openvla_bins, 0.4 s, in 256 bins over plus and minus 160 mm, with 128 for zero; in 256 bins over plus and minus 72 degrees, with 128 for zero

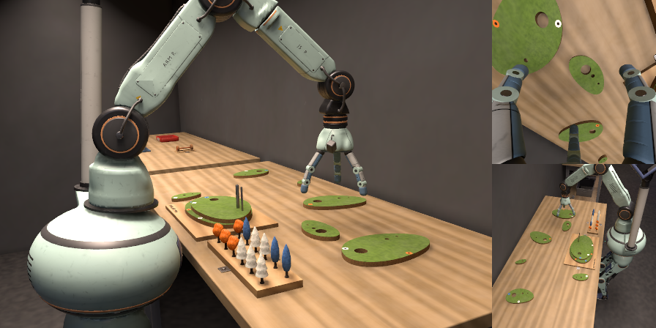R 227 55 1121, 3 98 19, -69 -12 72, 142, tips 0 -82 146, 71 41 147, -71 41 147. Base. Camera 397, -4 -98 -19

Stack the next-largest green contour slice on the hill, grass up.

189 150 76 127 115 125 255 128 128 128 128 128 128 128 128 128 128 128 128
